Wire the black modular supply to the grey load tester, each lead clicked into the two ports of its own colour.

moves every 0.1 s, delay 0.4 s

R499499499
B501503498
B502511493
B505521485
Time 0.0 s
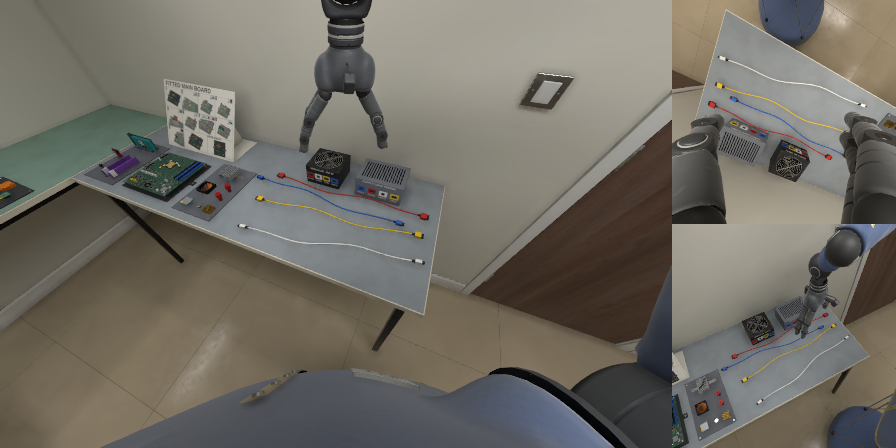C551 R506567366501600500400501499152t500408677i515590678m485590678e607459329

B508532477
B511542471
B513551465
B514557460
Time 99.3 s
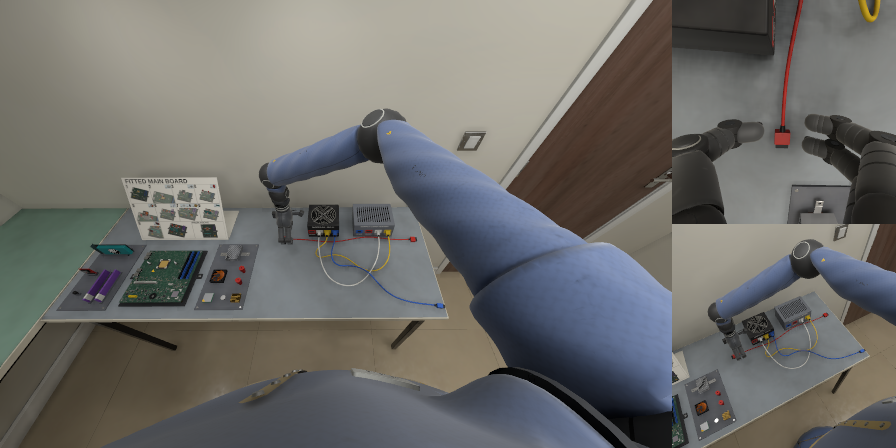C551 R445713406500600497501497400046t500465659i515533660m485533660e529567368

hold
R497505498500499500500t500503500i500495500m500496500
R494511497
R493516496500498499500t500503500i500495500m500496501e488522493
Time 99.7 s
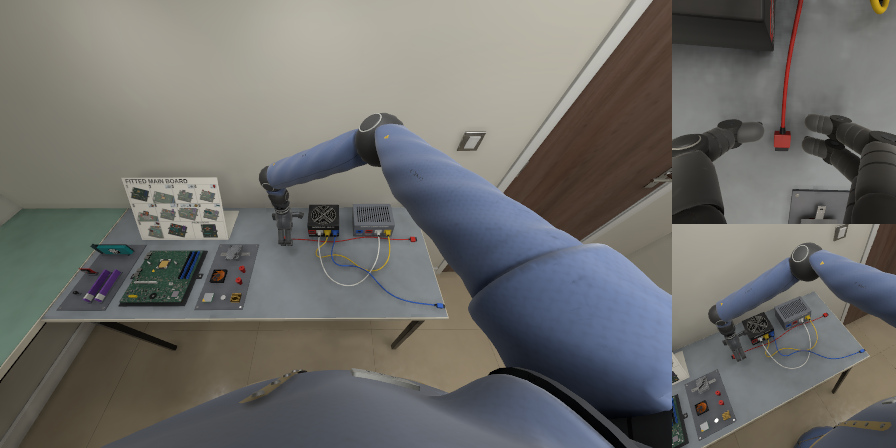C551 R445715406500600498501498400046t500465659i515533660m485533660e528569368

R495517497t500502499i500500499m500500501e492527493
R497514497t500505498i500498499m500498499e495523494
R499507499t500501500i500499500m500499500
R500504498t500504500i500496500m500496499
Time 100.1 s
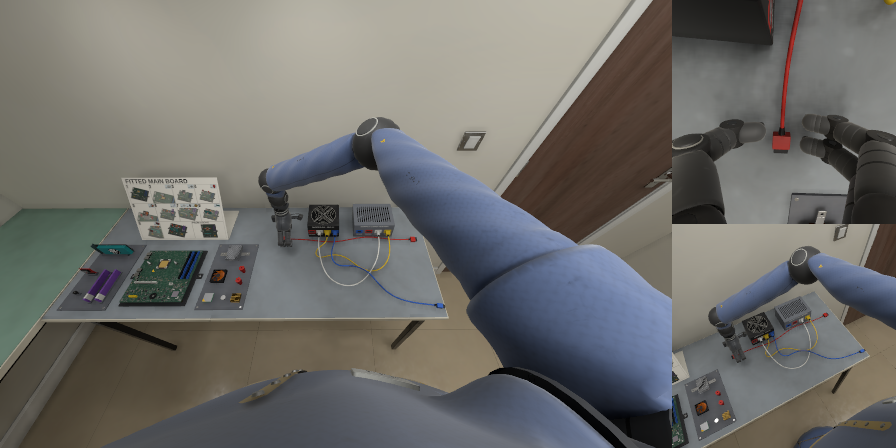C551 R443718406500600497502497400040t500467659i515529660m485530660e526571367

Rt500506499i500494499m500493499
Rt500508498i500493498m500493498
Ri500494498m500494498
Rt500505499i500495499m500495499
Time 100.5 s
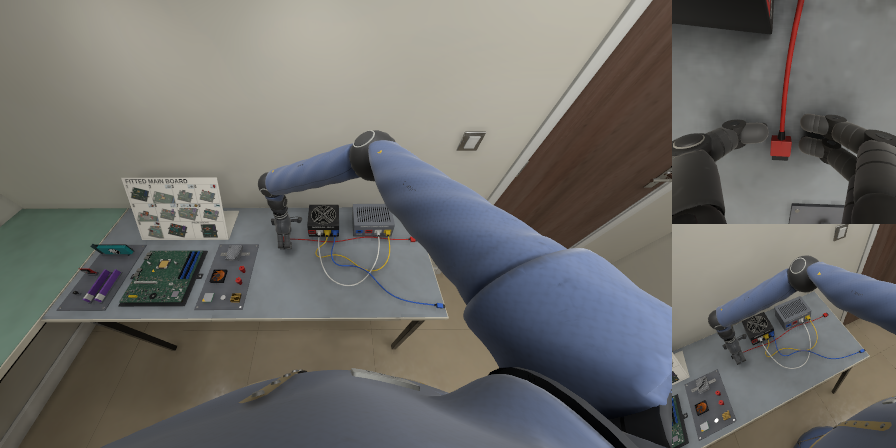C551 R442722406500600497503497400036t500470657i515528659m485529659e525578366

R499500498t500504500i500496500m500496500
R499499497t500504500i500496500m500496500
Rt500504500i500496500m500496500
Rt500505500i500496500m500495500
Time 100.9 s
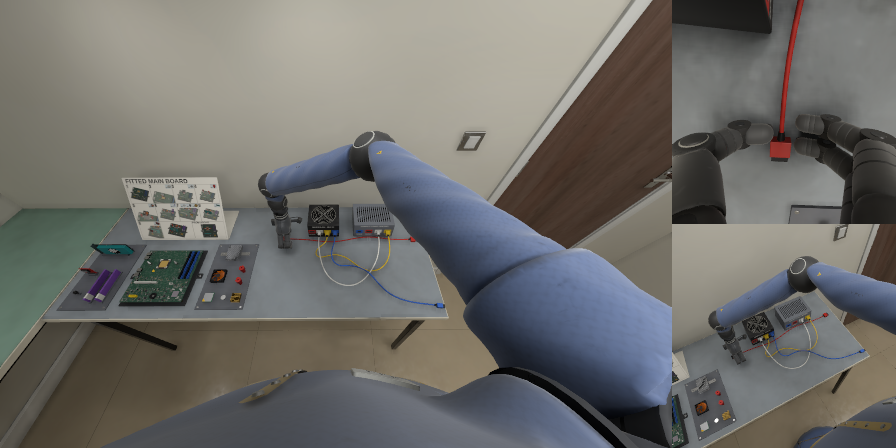C551 R442722406500600498503498400023t500477655i515522657m485523657e525578365

Ri500496500m500495500
Rt500504500i500496500m500495500
Rt500505499i500496500m500494499
Rt500505499
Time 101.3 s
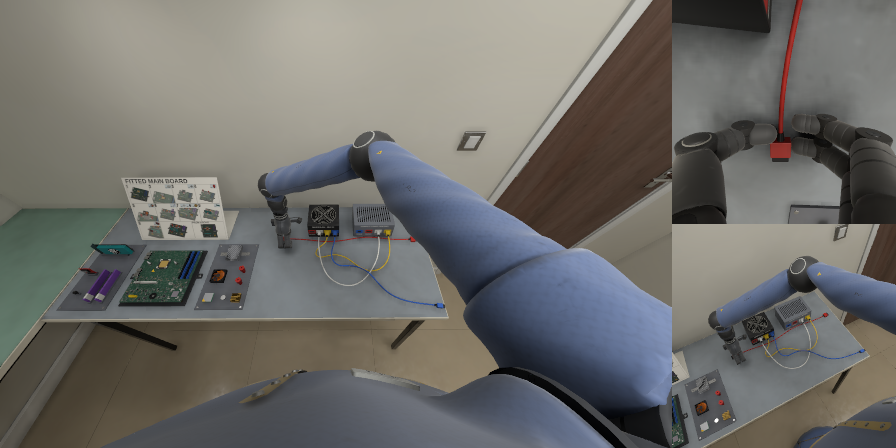C551 R442722405500600497503497400015t500481655i515517657m485519657e525578365

Rt500505499i500497500m500493499
Rt500505499i500497500
Rt500506498m500492498
Ri500498500m500491498
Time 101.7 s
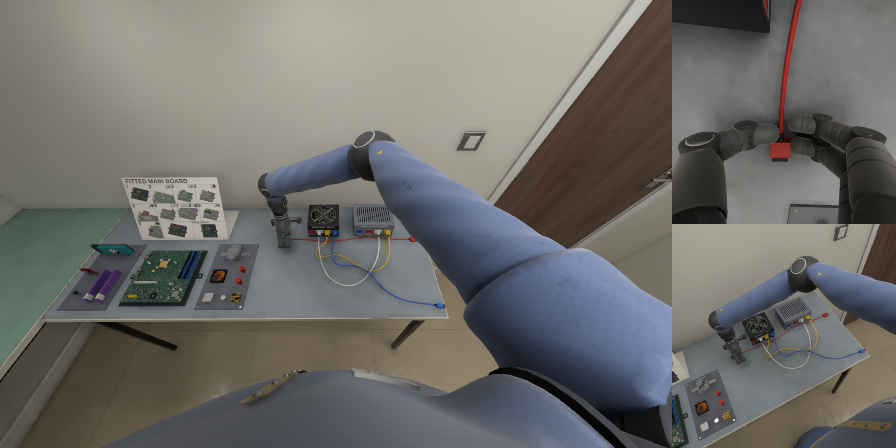C551 R442722405500600497504497400009t500483656i515513657m485518658e525578366

Rt500506498i500498500
hold
hold
hold
R500499499
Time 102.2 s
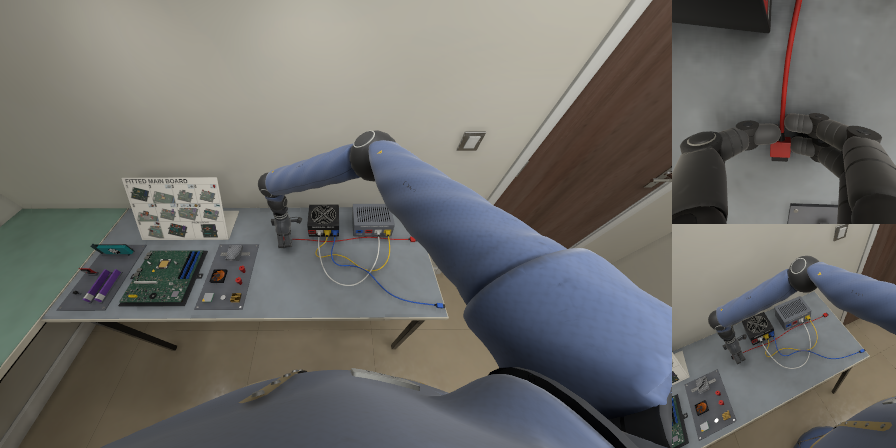C551 R442722405500600497504497400006t500484656i515509657m485518659e525578366

R500496499t500507497i500498499m500490497
R500489499
R500481499500502500500t500506498i500499500
R501475497501506500500t500503499i500501501m500492498
R503476494501512500500t500503499i500502501m500493498
R504479491500519500500
R505484488500526500500t500504498i500500501m500492497
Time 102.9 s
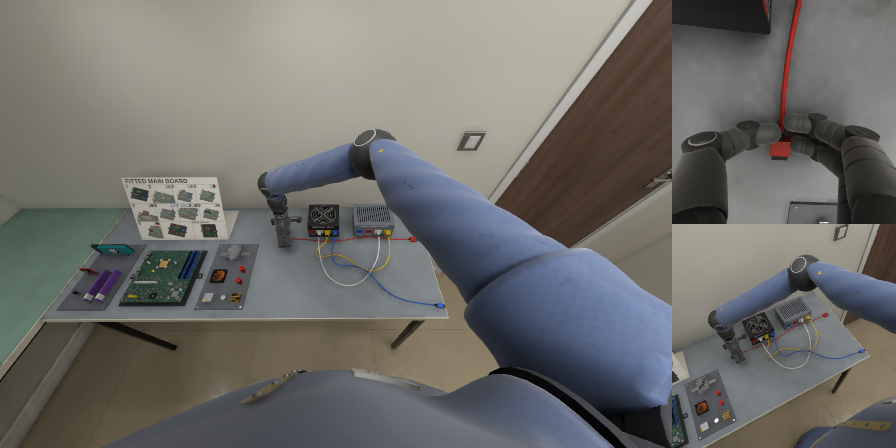C551 R442720405500600497504497400005t500485657i515508657m485517660e526577366

R506487486500530499500t500505498i500499500e516505502
R507489485500532499500t500506497i500498499m500491496e518506501
R510491486500532499500t500507497i500498499m500490496e519509501
R515493486500531499500t500508496i500497499e522511501
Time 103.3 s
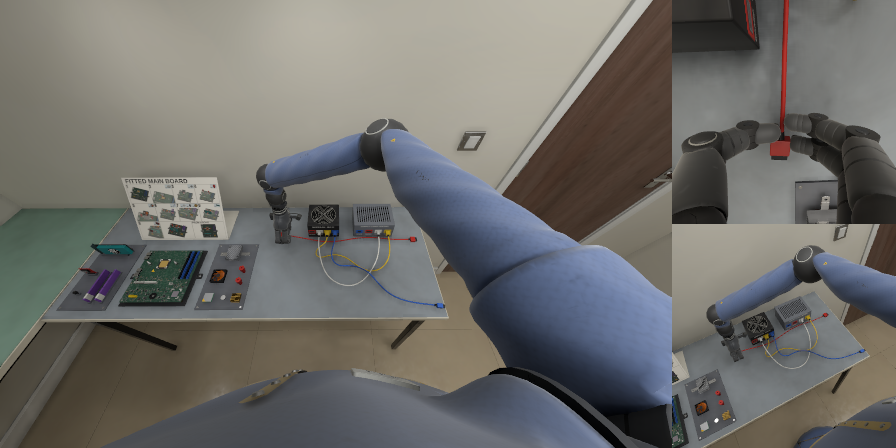C551 R443711403500600498487498401007t500484658i515510658m485517661e532572368

R520495487500530499500t500509496i500497499m500489495e525510501
R524496489500530500500t500509495m500488495
R526497489500529500500i500498499
R527497489499529500500
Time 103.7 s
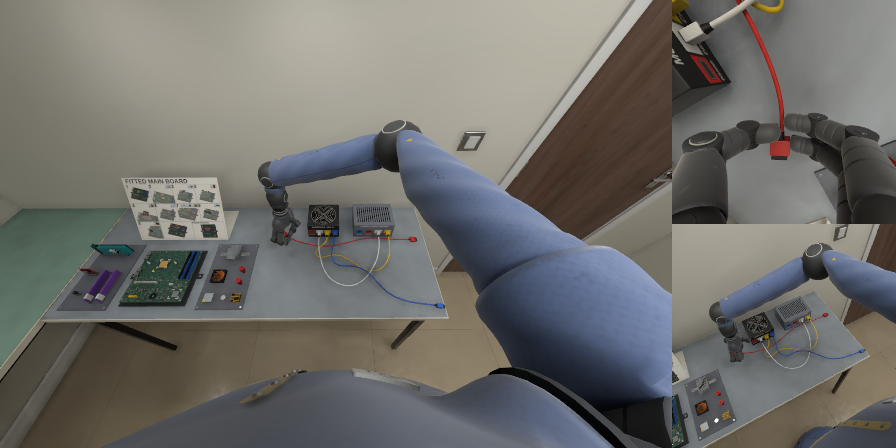C551 R447707398500600500444500417006t500485658i515508658m485517661e541574369

R528498489499529499500
R527498490499529499500
R524500493500526500500
R519504497500521500500e520507497
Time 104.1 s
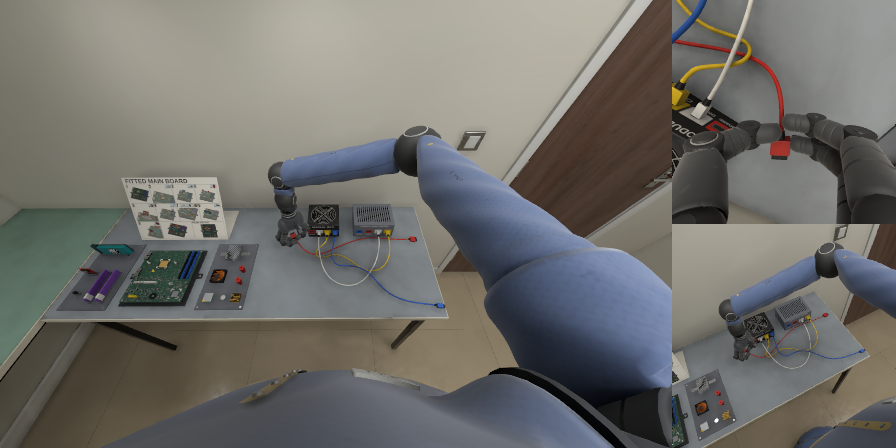C551 R457705393500600500414500449004t500485658i515507658m485517662e555578370

R513509503499514499500e509507497
R507512509500509499500e501510497
R502513510t500507496m500489495e497509498
R500511510500501500500t500505497i500501500m500491496
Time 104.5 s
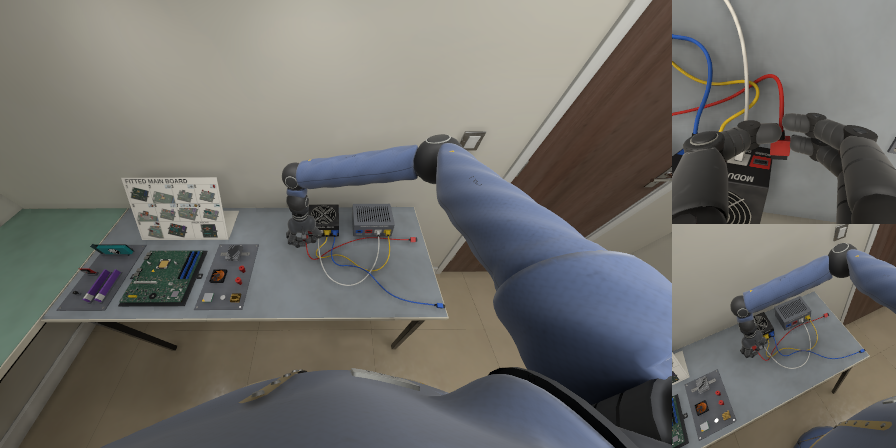C551 R468704390500600500401500488004t500485658i515507658m485517662e568583368

R499506506t500504498i500501501m500492497
R500502502
hold
R500499499
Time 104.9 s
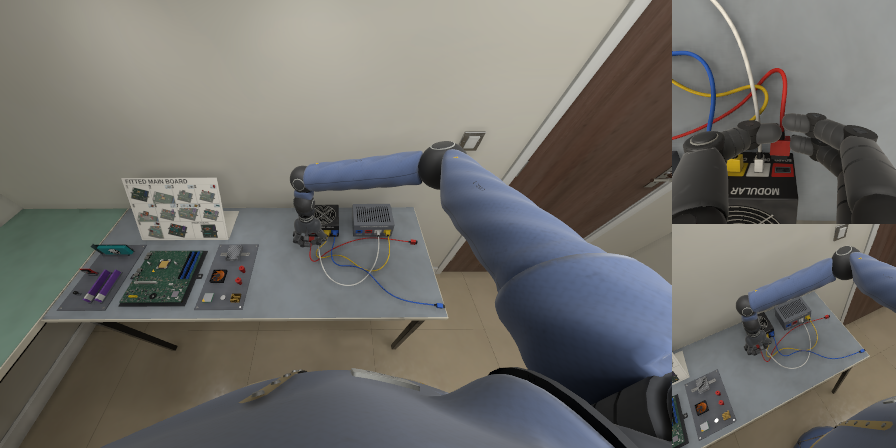C551 R472710393500600500400500503004t500485658i515507658m485517662e569587367

hold
hold
R499500503500499500500
R498501508500497499500
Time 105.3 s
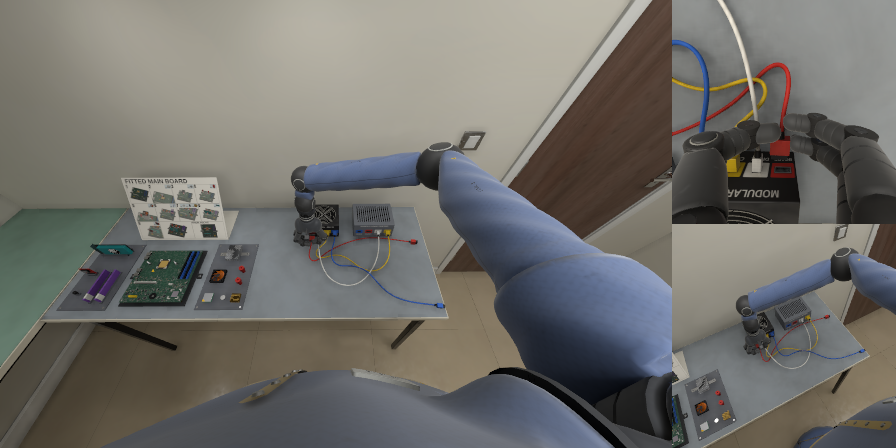C551 R472711395500600499400500503005t500485659i515508658m485517662e569587367

R497502512500496499500
R497501513500496499500
R498500511
R499499508501499500500m500491496
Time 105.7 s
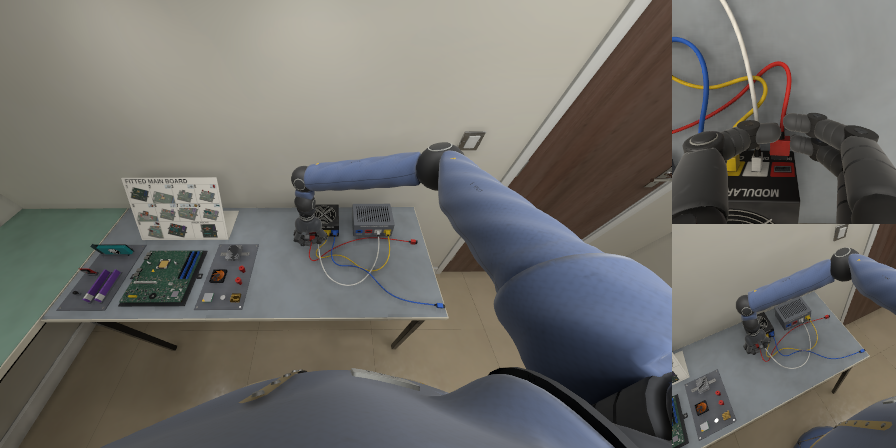C551 R472712396500600499400500502005t500485659i515508658m485517662e569587367

R499500507502500500500t500506497i500499500
R500500508t500507496i500498499m500490495
R500500508502500500500t500508496m500489495
R500501508502500500500i500497499m500488495
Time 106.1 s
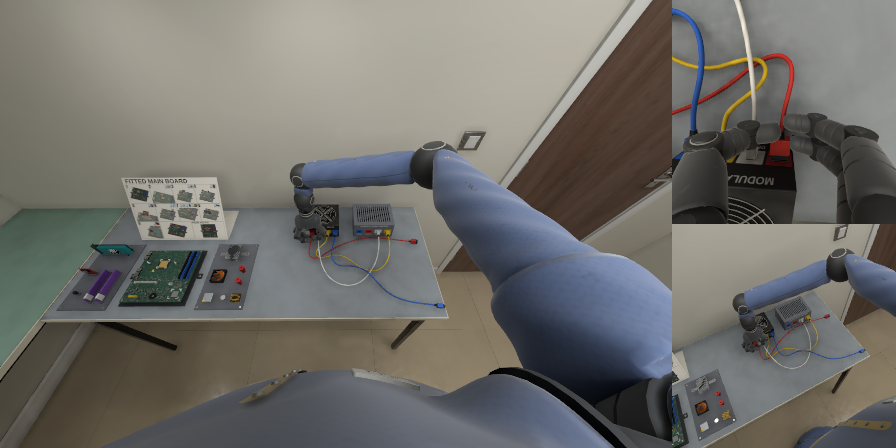C551 R471712401501600499400501497005t500485659i515508658m485517662e565586368

Rt500509495i500497498m500488494
hold
hold
Ri500497499
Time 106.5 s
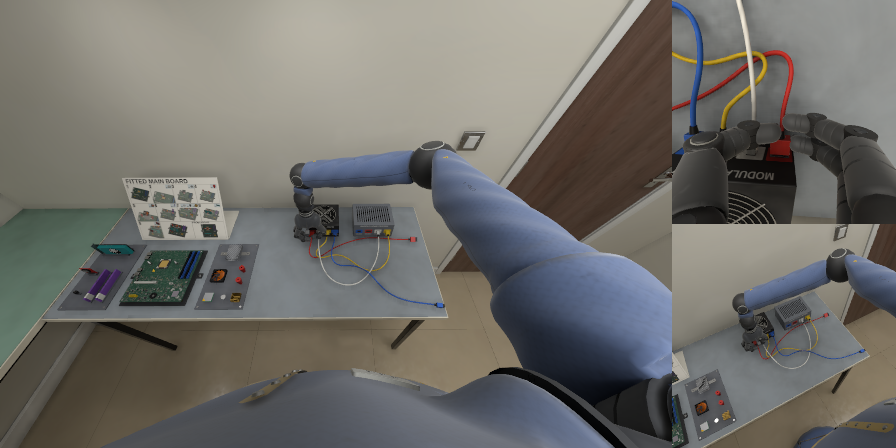C551 R471712403502600501400502498005t500485659i515507658m485517662e564586369

hold
R500501504501500500500
R499501504501501498500
R499501506501501496500
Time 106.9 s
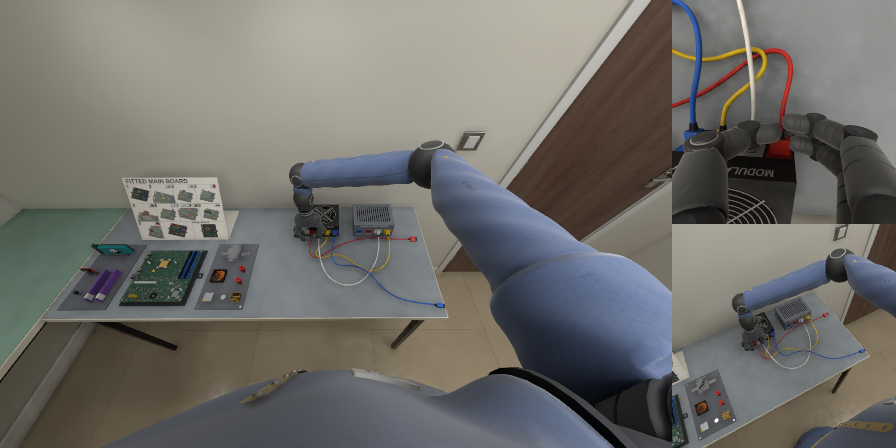C551 R471712404502600502400502498004t500485658i515507657m485517662e564586369

R498500507501501495500
R498500507501501496500
hold
R499499506
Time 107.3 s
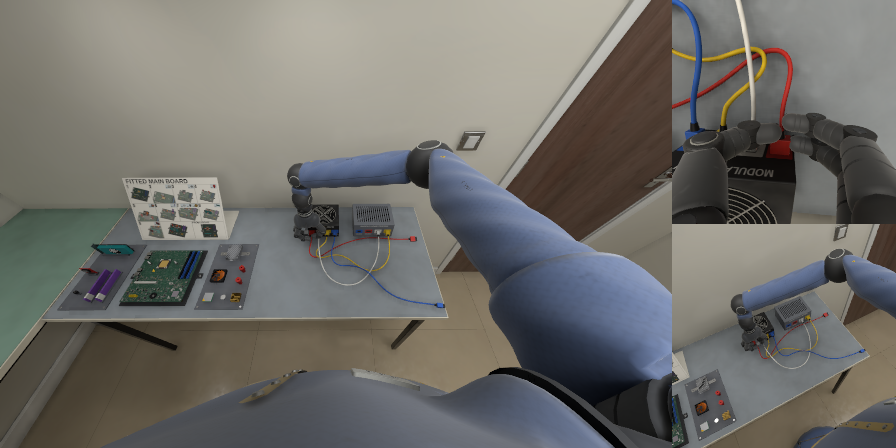C551 R471712404505600503400505499004t500485658i515507658m485517661e562586369

R500499504
R500500503
hold
R499499503
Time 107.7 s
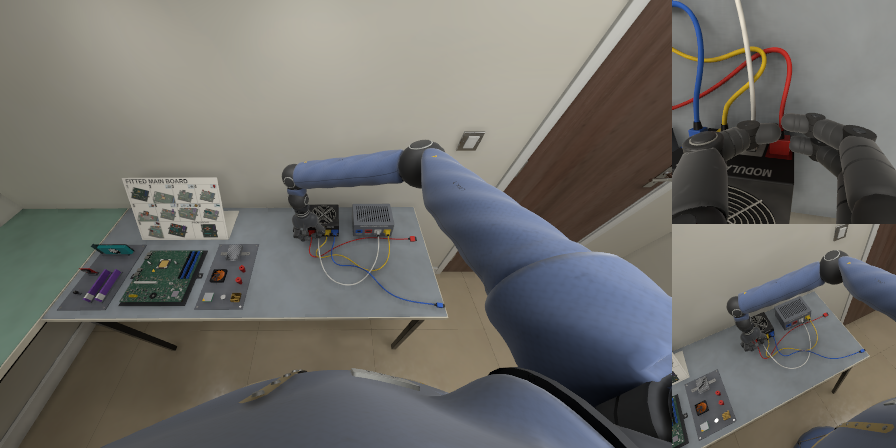C551 R471713404509600504400509500004t500485658i515506657m485516661e557586369

hold
R499499503500501499500
hold
Rt500508496i500500499m500490496
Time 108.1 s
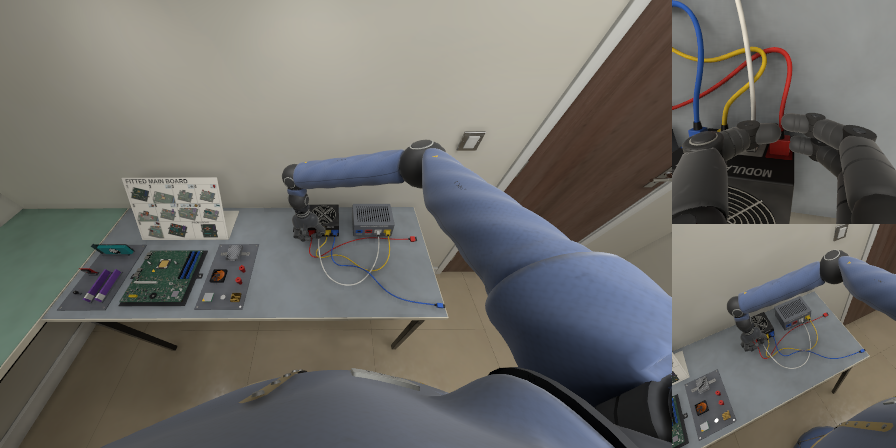C551 R471713404509600504400509500004t500485658i515506657m485516661e558586369

R499500501500500500500t500499498i500509501m500499498
R499499499t500487500i500521502m500511499
R499498498t500481501i500526503m500517500
R499495497t500480502m500517500e498495501
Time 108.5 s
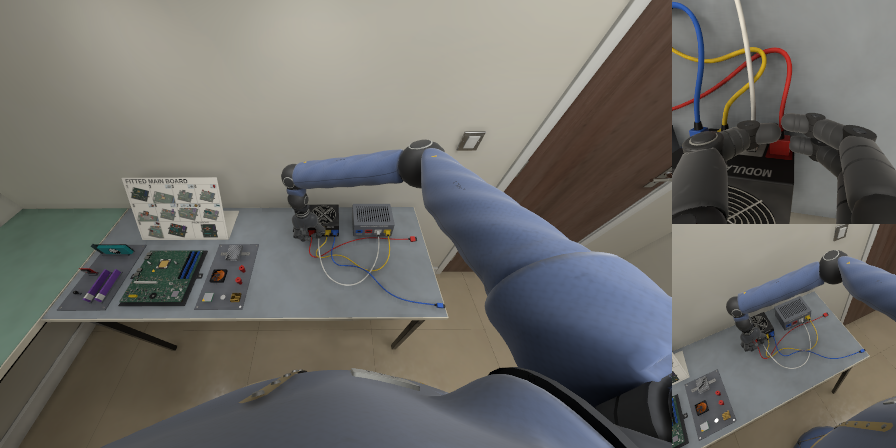C551 R471712404510599504400510500004t500485658i515506657m485516661e557586369

R499492496t500484501m500510500e498490502
R499487495t500489501m500503500e498482504
R500479492t500497500e501478505
R504473489500502500500t500503500e508476505
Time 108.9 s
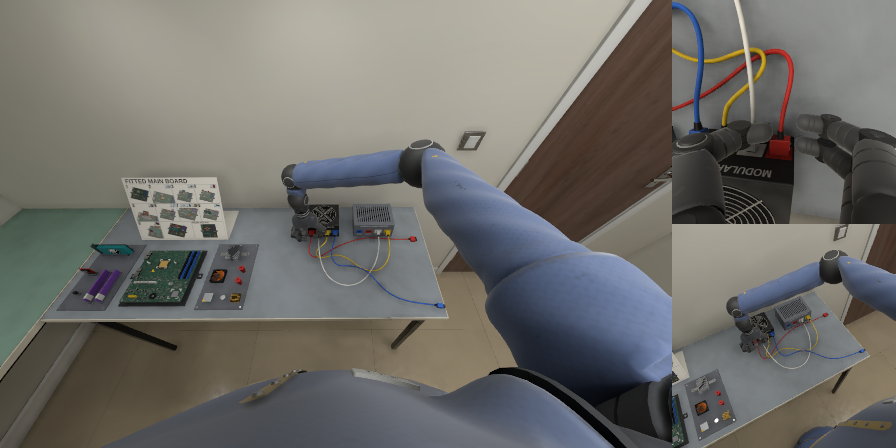C551 R471712403510599504400510500033t500472658i515527660m485528660e557586368

R514471489500506500500t500505500e514468506
R526475492499511501500e526474504
R540483497499516501500e543488499
R552491500499521502500e552500496
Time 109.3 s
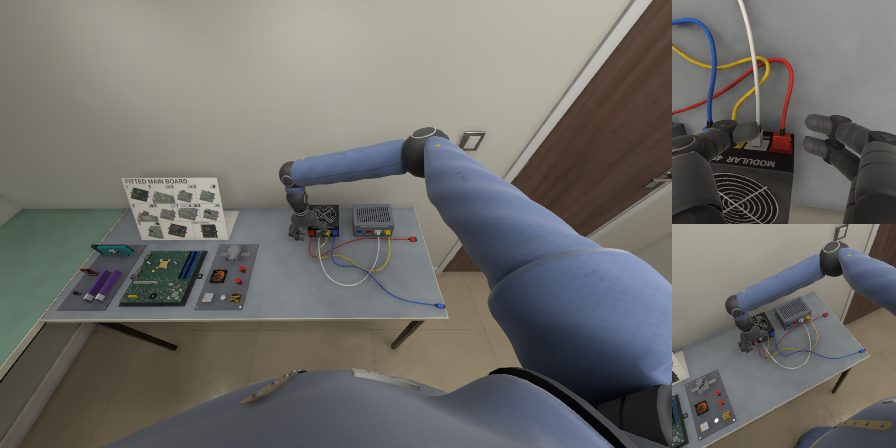C551 R471706401510599504400510501051t500460659i515534660m485534660e558579370

R559496504499524502500e559504492
R561498505499525502500e560505489
R561499505499525502500e559505486
R560499505500524502500e556505484
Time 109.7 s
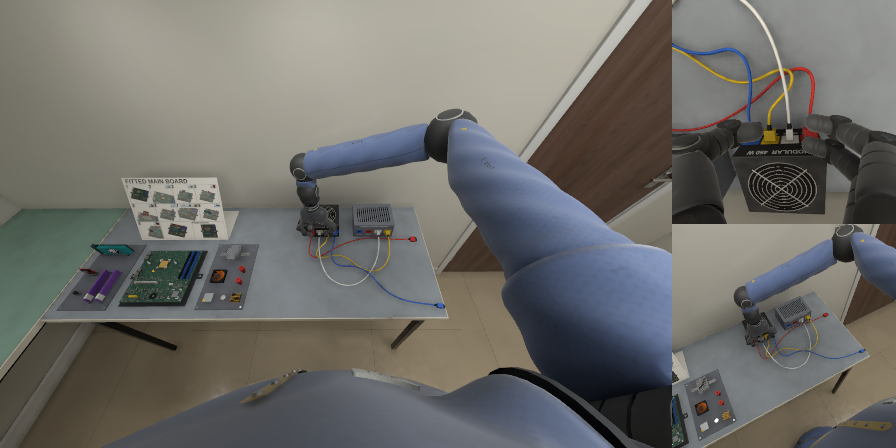C551 R485698398509600503402508519047t500464659i515534660m485534660e570568371

R560498504501524501500e556504481
R561499504501525501500e554504479
R561498505501525501500e552504477
R561498506501525502500e551502475
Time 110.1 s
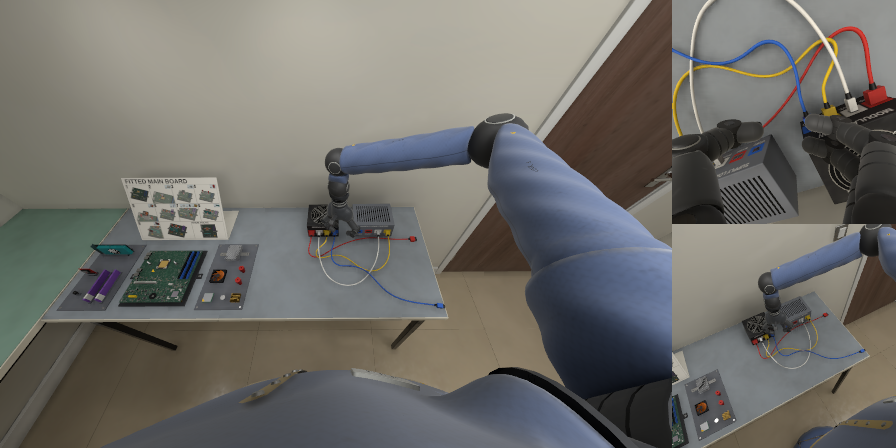C551 R510697401505600499415505553047t500464659i515534660m485533660e595569366

R561498505501525501500e548500474
R561498504501524501500e546502472
R560498505502524501500e543503471
R559500504502524501500e539502472
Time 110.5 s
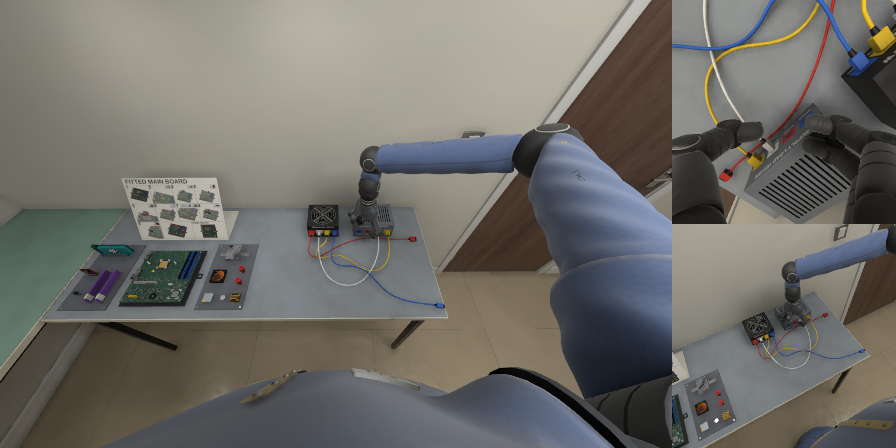C551 R536697403503600499440502580047t500464659i515534660m485533660e619570358

R556503504502523500500e534501474
R549509503501519500500
R538518503501513500500
R526526502501509500500e509521487
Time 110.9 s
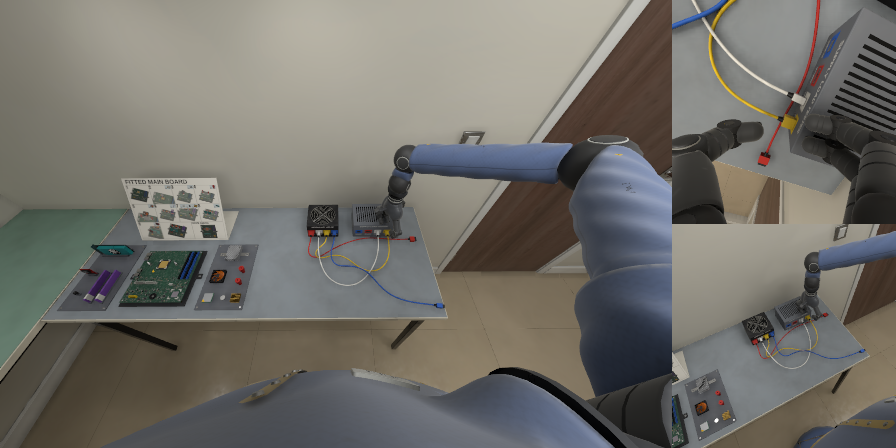C551 R562697406501600501472499596047t500464659i515534660m485533660e639570346

R515531500
R509529500
R504521500
R502512498
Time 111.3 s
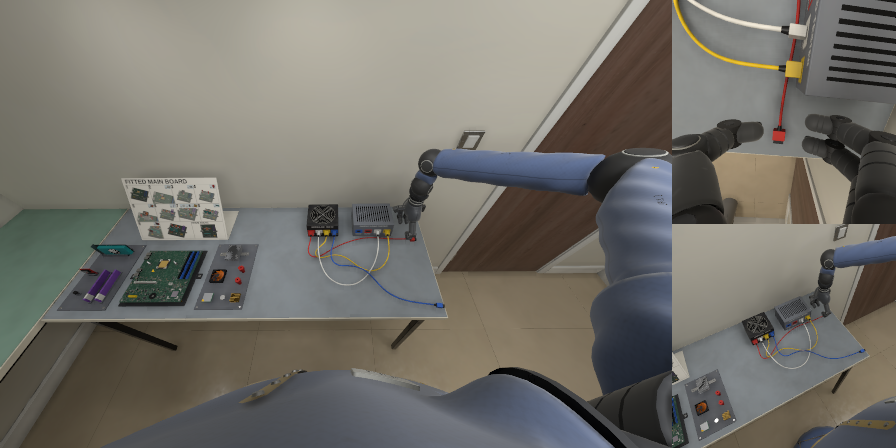C551 R581702408500600502497498600047t500464659i515534660m485533660e650572336

R500504499
hold
hold
hold
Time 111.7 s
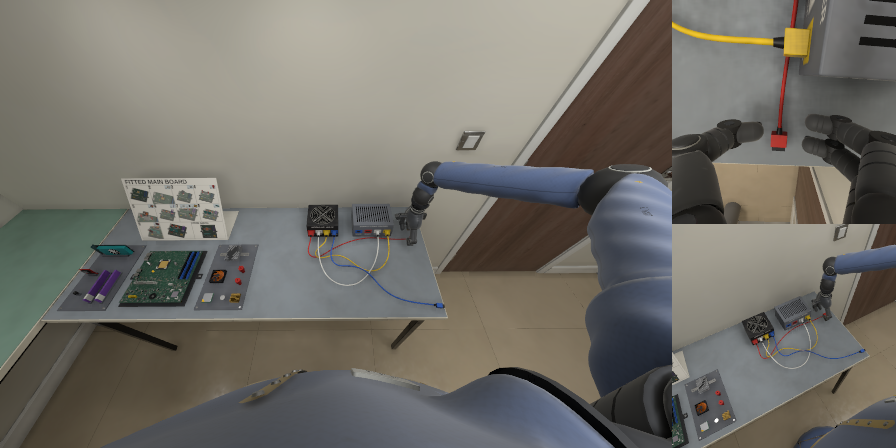C551 R584714408500600502499498600047t500464659i515534660m485533660e650580334

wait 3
R498498499
hold
R499498499
hold
Rt500502500i500497500m500497500
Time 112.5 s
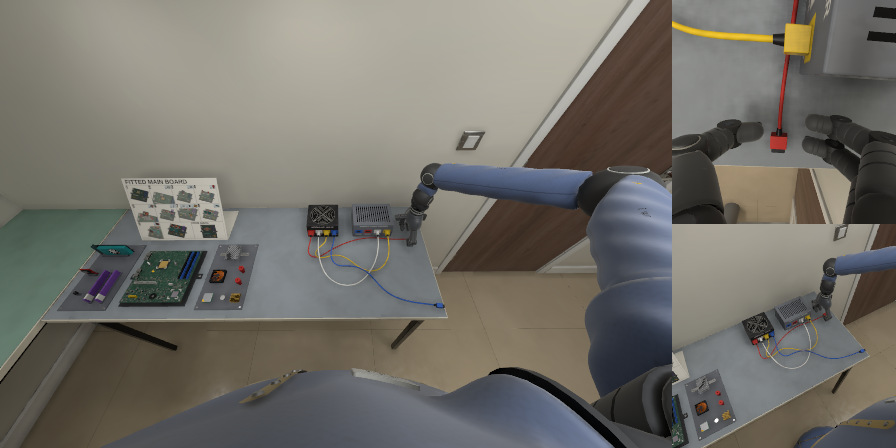C551 R585715408500600502499498600047t500464659i515534660m485533660e650580334

R502502498t500504500i500495500m500495500
R505508498i500495500m500495500
R506514498t500503500i500496500m500496500
R505517498t500503499i500499499m500499499
R503513499501499500500i500499500m500499500
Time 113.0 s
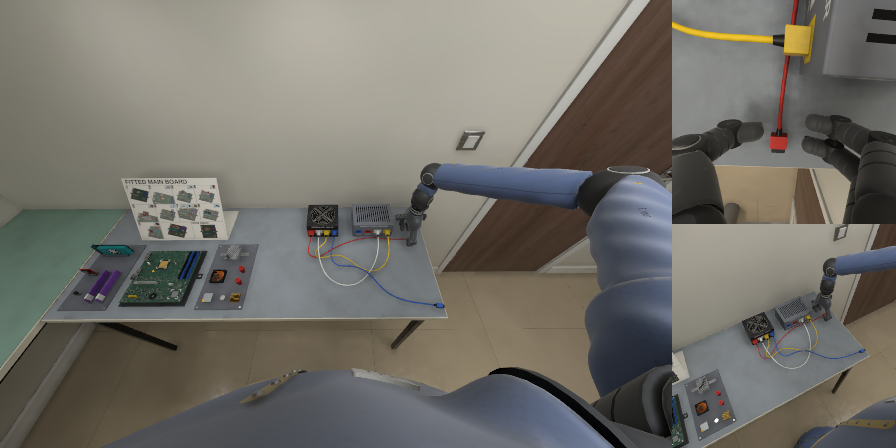C551 R585715408500600502499498600043t500466659i515532660m485531660e650581334

R500507499t500502499i500498499m500498499
R499504499t500505499i500495499m500495499
Rt500508498i500493498m500492498
Rt500508498i500493498m500493498
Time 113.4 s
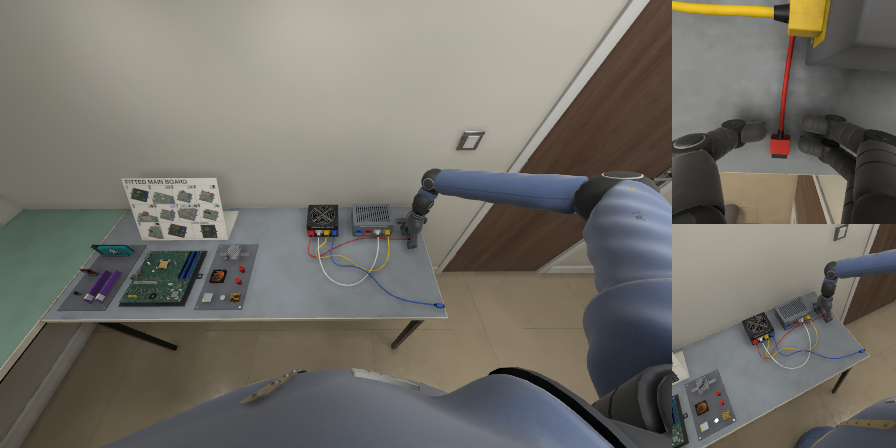C551 R587722408500600502499498600036t500469659i515528660m485528660e650583333

Rt500506499i500496499m500496499
Rt500503501i500497500m500497500
R499500498t500504501i500496500m500496500
R499499498t500505500i500495500m500495500
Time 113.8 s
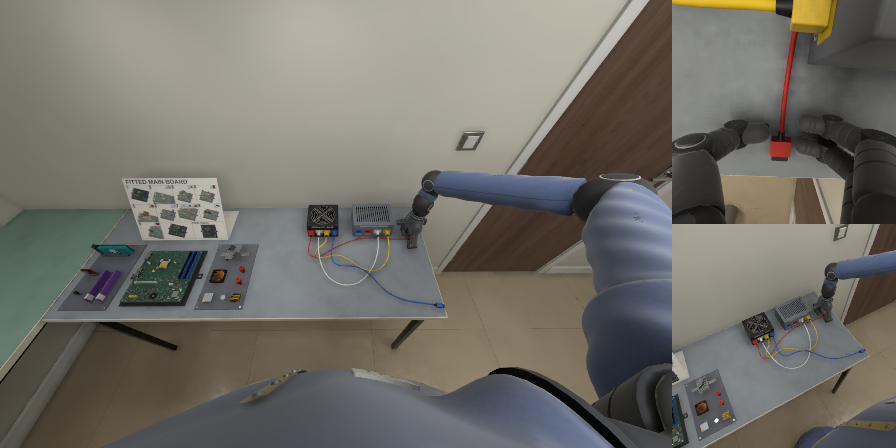C551 R587722408500600503498497600027t500474656i515523658m485523658e650584334

R499499499500499500500t500505499i500495499m500495499
Rt500506499i500495499m500495499
Rm500495499
Rt500505500i500496500m500495500
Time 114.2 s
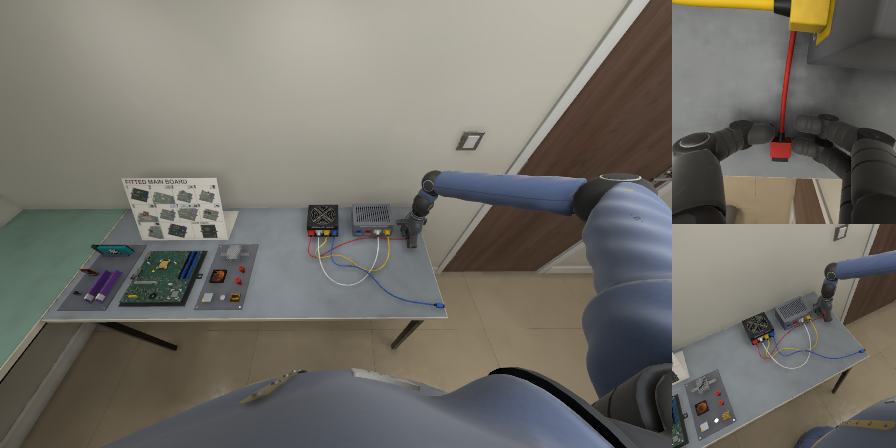C551 R587722408500600503498497600018t500478655i515519658m485519658e650584333

Rt500505499m500494499
Rt500505499i500497500m500493499
Rt500506498i500497500m500492498
hold
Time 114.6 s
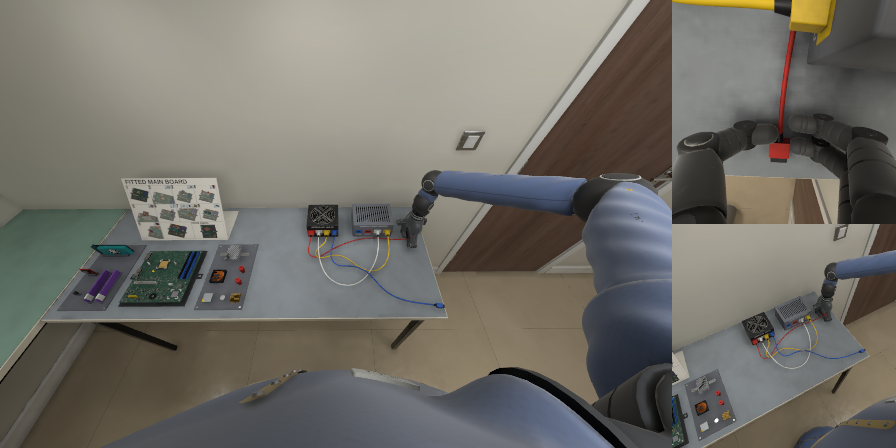C551 R587722408500600503497497600011t500482655i515514657m485517658e650584333

Rt500506498i500498500m500491498
Rt500507498i500498500
hold
hold
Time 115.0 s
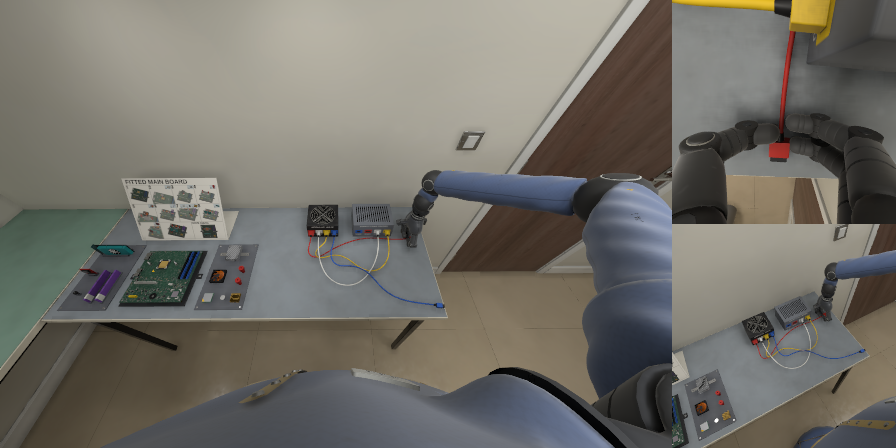C551 R587722408500600503497497600007t500484656i515511657m485516659e650584333

hold
Rt500507497i500498500m500490497
R499499498
R499497498
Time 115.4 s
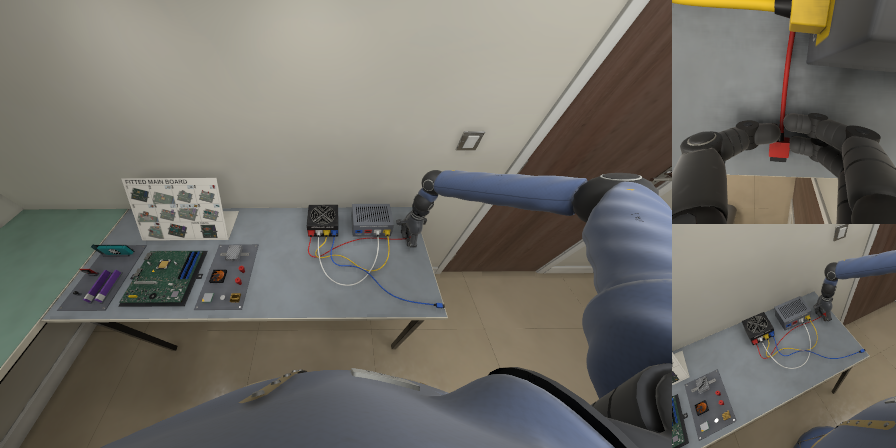C551 R587722408500600503497497600006t500484657i515509657m485516660e650584333

R499491498e500495502
R499483498m500489496
R499475494500496500500t500505498i500501500m500491497
R498472488499491500500t500503499i500502501m500492498
R495474480499484500500t500504499
R492478474498477499500t500505498i500500501m500492497
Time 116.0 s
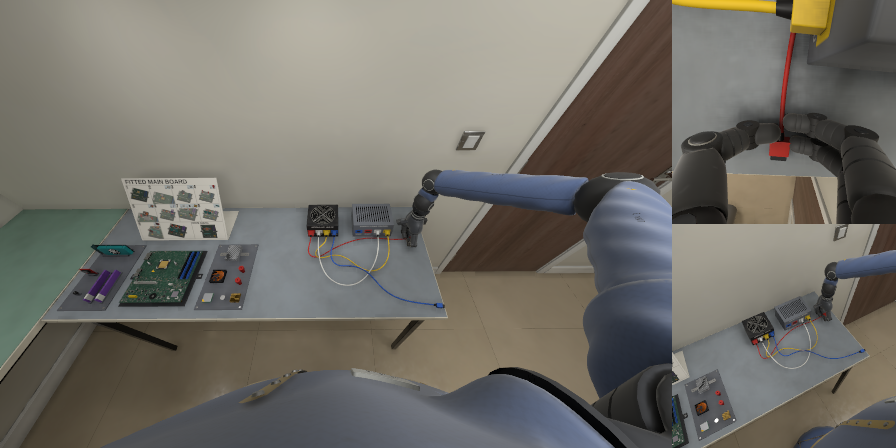C551 R587721408500600503497497600005t500484658i515508658m485517661e650583333

R486483473498472499500t500506497i500498500m500491496e504488499
R478488476498469500500t500508496i500497499m500490495e498488505
R470492481499468500500t500509496m500489495
R463495486499468500500t500509495i500497498m500488494
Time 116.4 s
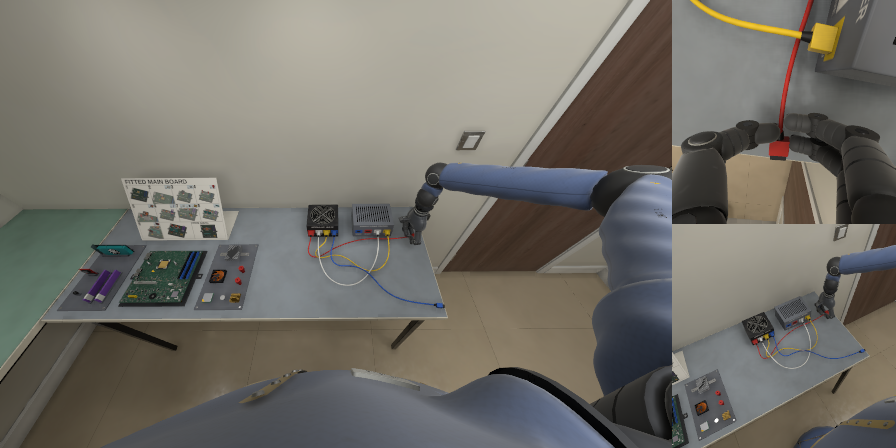C551 R586711403500600502484498599006t500484659i515509658m485516662e655577331

R460497490499468499500t500510495
R458497492500468500500
R458497494500469500500e476496521
R458497495499470500500
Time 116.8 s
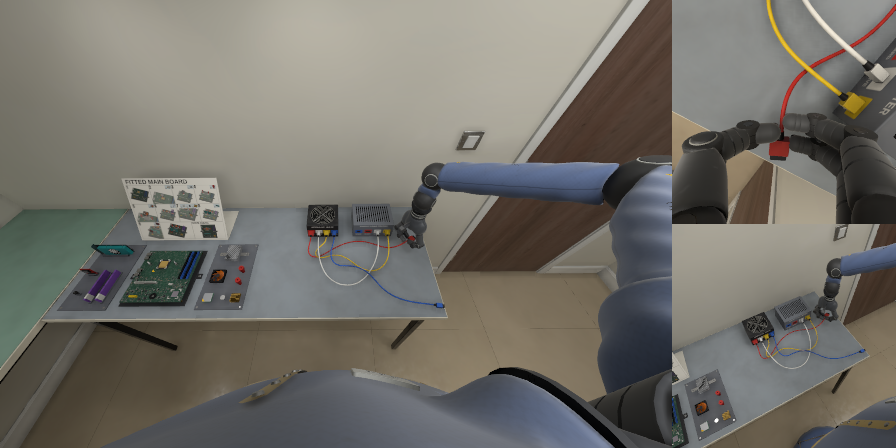C551 R578706393500600501444499583005t500484659i515508658m485516662e655572332

R457496496499471500500
R459497497500472500500
R463499499500475500500
R469502502500479501500e475500516
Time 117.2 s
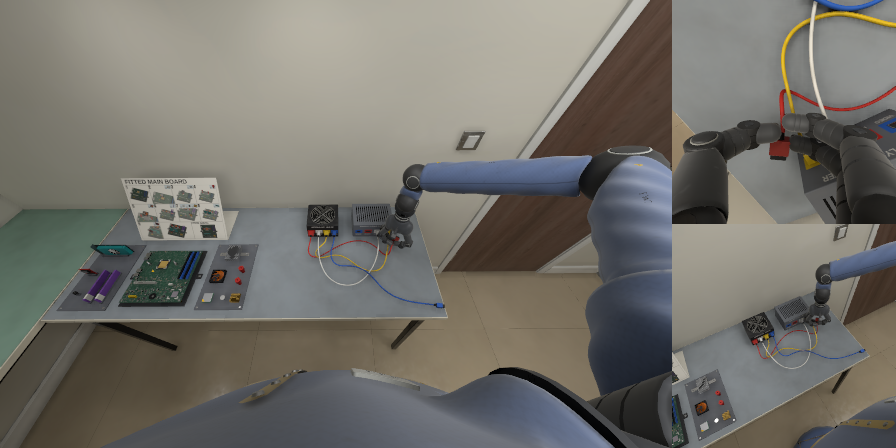C551 R562705390500600501412500548004t500485659i515507658m485516662e646571340

R478507507500486501500
R486511512501492500500
R493513512501496500500
R497511510
